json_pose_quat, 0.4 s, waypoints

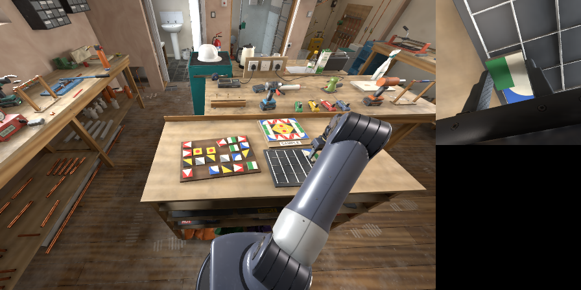R 526 -373 52, 2 0 -100, -3 100 0, 47. Base. Camera 22 151 674, 69 -1 -72, -1 -100 0
{"arm": {"position": [0.526, -0.373, 0.052], "rotation": [0.010, -0.017, 1.000, 0.000], "gripper": 0.047}, "base": [0.000, 0.000, 0.000]}

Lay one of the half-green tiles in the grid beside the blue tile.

{"arm": {"position": [0.526, -0.371, 0.048], "gripper": 0.041}}
